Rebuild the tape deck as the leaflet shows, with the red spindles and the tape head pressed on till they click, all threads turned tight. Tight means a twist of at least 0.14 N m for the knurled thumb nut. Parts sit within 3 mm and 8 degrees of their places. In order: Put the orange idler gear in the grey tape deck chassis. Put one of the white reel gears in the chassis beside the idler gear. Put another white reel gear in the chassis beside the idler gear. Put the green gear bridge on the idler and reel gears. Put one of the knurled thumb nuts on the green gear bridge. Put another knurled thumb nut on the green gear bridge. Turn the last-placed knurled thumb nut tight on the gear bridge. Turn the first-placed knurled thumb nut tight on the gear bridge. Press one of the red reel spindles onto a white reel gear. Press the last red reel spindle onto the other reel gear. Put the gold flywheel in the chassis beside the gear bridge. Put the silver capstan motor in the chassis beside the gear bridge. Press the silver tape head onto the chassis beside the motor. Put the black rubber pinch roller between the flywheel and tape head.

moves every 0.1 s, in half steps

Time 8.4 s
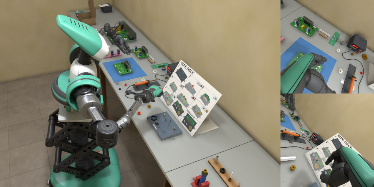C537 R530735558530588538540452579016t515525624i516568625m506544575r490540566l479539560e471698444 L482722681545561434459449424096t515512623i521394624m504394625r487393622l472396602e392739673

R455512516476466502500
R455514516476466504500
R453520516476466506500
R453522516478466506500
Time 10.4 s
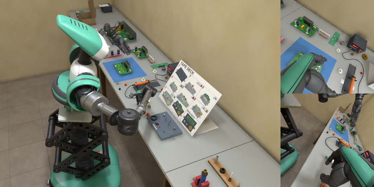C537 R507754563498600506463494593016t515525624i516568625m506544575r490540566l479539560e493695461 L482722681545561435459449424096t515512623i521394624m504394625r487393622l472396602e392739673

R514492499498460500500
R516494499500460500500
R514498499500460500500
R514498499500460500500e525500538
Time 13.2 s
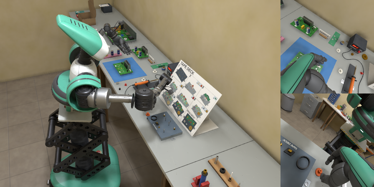C537 R520761562494600497409493460016t515525624i516568625m506544575r490540566l479539560e511698504 L482722681545561434459449424096t515512623i521394624m504394625r487393622l472396602e392739673

R500544496
R498536498
R500524498e500506504
R500516500
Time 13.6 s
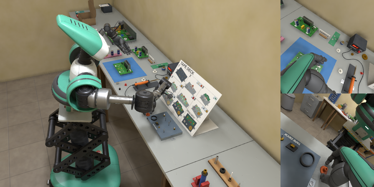C537 R521769561494600497409493460016t515525624i516568625m506544575r490540566l479539560e511702505 L483722681545561434459449424096t515512623i521394624m504394625r487393622l472396602e392739673

R500510500
hold
L500500500
hold
Rt499499500
Rt499502500i499499500
R500500500t499504500i499497500
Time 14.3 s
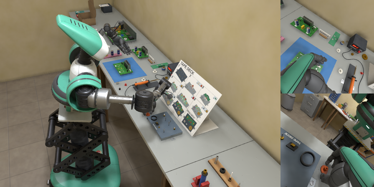C537 R521769562494600497409494460015t516526624i516568625m506544575r490540566l479539560e511702505 L482722681545561434459449424096t515512623i521394624m504394625r487393622l472396602e392739673

R500494500
R500492500t499505500i500496500
Rt500504500i500496500
Rt500504500i500496500
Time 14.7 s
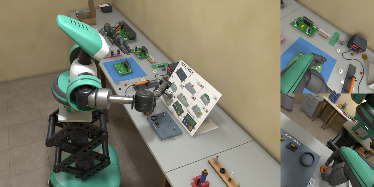C537 R521769562494600497409493460008t515531624i515564625m506544574r490540566l479539560e511701505 L482722681545561434459449424096t515512623i521394624m504394625r487393622l472396602e392739673

Rt500504500i500496500
Rt500504500i500496500
Rt500504500i500496500
R498494500t500504500i500496500
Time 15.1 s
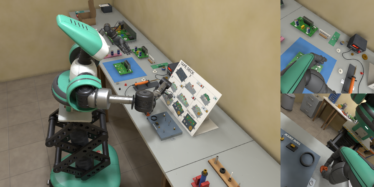C537 R521768562494600497409493460002t515535624i516560625m506544574r490540566l479539560e511701505 L482722681545561434459449424096t515512623i521394624m504394625r487393622l472396602e392739673

R498486500t500502499i500498499
R500474500t501506498i501494498m500500498r500500498l500500499
R500464500t501510496i502490496m500500497r500500497l500500497
R500450500t501511496i502490496l501500497e499474494
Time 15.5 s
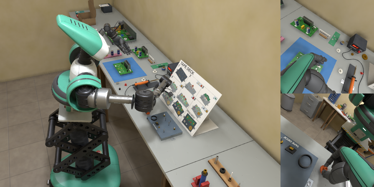C537 R521764562494600497409493460000t515536624i516559625m506544573r490540565l479539559e511700504 L482722681545561434459449424096t515512623i521394624m504394625r487393622l472396602e392739673

R500442500i502489497m500500497r500500497e499470494
R500458500i501490497m500500497r500500497l501501497e500478496
R500484498m500500497
Rm500500497r500500497l500500498
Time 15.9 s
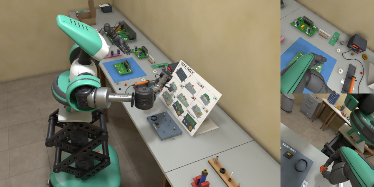C537 R520756562494600497409493460000t515537624i516558625m506544569r490540561l479540555e511695503 L482722681545561434459449424096t515512623i521394624m504394625r487393622l472396602e392740673

Rm500500497r500500497l500500498
R500498500500502500500
R500482500500510500500m500500497r500501498l500501498
R500464500498520498500
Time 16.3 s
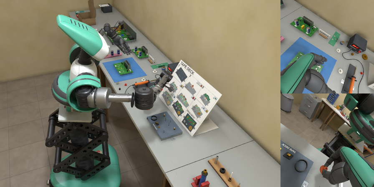C537 R521755562494600497408493462000t515537624i516558625m506544566r490540558l479540553e511695503 L482722681545561434459449424096t515512623i521394624m504394625r487393622l472396602e392740673

R502460498498530498500
R504466498498536498500m500501498r500501499l500501499
R506470495500540498500e493484468
R508472495500540498500
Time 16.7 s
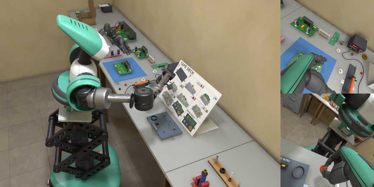C537 R521747561495600498401494486000t515537624i516558625m507545564r490541557l478541552e510692498 L483722681545561434459449424096t515512623i521394624m504394625r487393622l472396602e392739673

R509476491498540498500m500500499r499501499
R509480491498540498500
R513482491500542496500
R515484491500542496500r500502499e488492461
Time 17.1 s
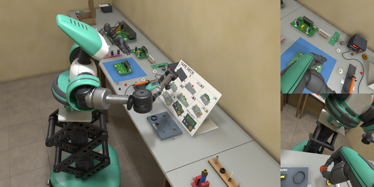C537 R524743560496600498401496515000t515537624i516558625m507545563r490542556l478542551e508691491 L482722681545561434459449424096t515512623i521394624m504394625r487393622l472396602e392739673

R517488488500540498500e489490465
R515492489500540498500e489492467
R517494488500540498500e487494465
R517496488500540498500
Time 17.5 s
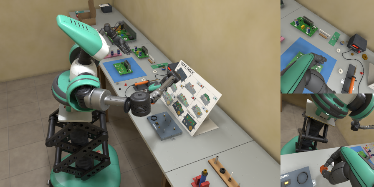C537 R527741558497600499408498539000t515537624i516558625m507545563r490543556l478542551e506689483 L482722681545561434459449425096t515512623i521394624m504394625r487393622l472396602e392739673

R517498486500540498500
R517498488500540498500
R517498488500540498500
R517500488500540498500
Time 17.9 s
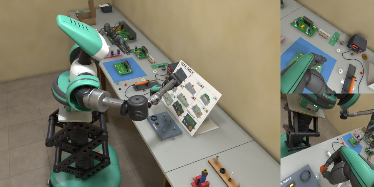C537 R531741555498600499425499566000t515537624i516558625m507545563r490543556l478542551e503689476 L482722681545561434459449424096t515512623i521394624m504394625r487393622l472396602e392739673

R515500489500540498500e481494468
R515500489500540496500e477492464
R515498489500542496500e477492466
R515500489500542498500
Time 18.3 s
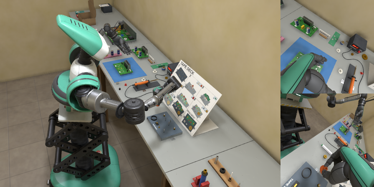C537 R534741553500600499448500585000t515537624i516558625m507545563r490543556l478542551e499688469 L482722681545561434459449424096t515512623i521394624m504394625r487393622l472396602e392739673

R517498488502540498500
R517502488502540498500
R517500488502540498500
R515500489500540498500
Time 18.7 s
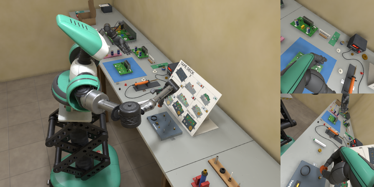C537 R537741551501600500471500596000t515537624i516558625m507545563r490543556l478542551e494688463 L482722681545561434459449424096t515512623i521394624m504394625r487393622l472396602e392739673

R515498489500540498500e478492476
R515498489502540498500e478488478
R517500488502540498500
R517500488502540498500
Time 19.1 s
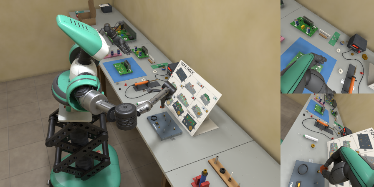C537 R541741548502600501503499600000t515537624i516558625m507545563r490543556l478542551e490687459 L482722681545561434459449425096t515512623i521394624m504394625r487393622l472396602e392739673

R517500488502540500500
R515500489502540500500
R517500488500542498500
R517500488500542498500
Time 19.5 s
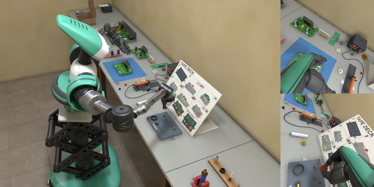C537 R545741546503600501531498595000t515537624i516558625m507545563r490543556l478542551e487686456 L482722681545561434459449424096t515512623i521394624m504394625r487393622l472396602e392739673

R519500486502540498500
R517502486502540498500t502510497i502489496e488488495
R517504486502540498500
R519506488502542500500
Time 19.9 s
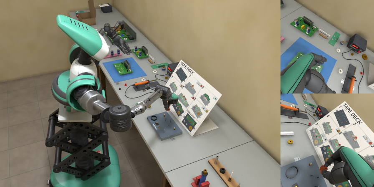C537 R549741543504600502557496582000t515536624i516558625m507545563r490543556l478542551e484684454 L482722681545561434459449424096t515512623i521394624m504394625r487393622l472396602e392739673

R519510488502542500500
R517512488502540500500
R515518489502540498500
R511524491502542498500
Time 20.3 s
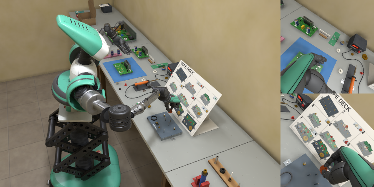C537 R552744541505600502576495565000t516536624i516558625m507545563r490543556l478542551e484684454 L482722681545561434459449424096t515512623i521394624m504394625r487393622l472396602e392739673

R509528493504542500500
R506534495504538500500
R504540498502524500500e513504511
R500542500500512500500e513504511
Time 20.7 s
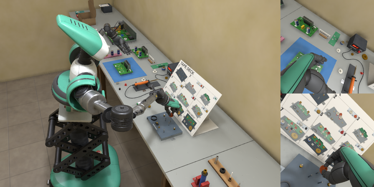C537 R554751540506600503591493541000t516536624i516558625m507545563r490543556l478542551e487685456 L482722681545561434459449424096t515512623i521394624m504394625r487393622l472396602e392739673

R500528500
hold
R500498500
hold
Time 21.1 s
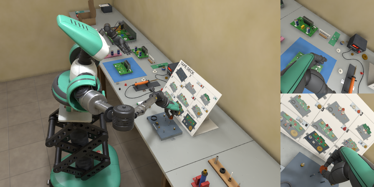C537 R554755540506600503592493540000t516536624i516558625m507545563r490543556l478542551e488686457 L483722681545561434459449424096t515512623i521394624m504394625r487393622l472396602e392740673

hold
hold
R502504500
R502506498
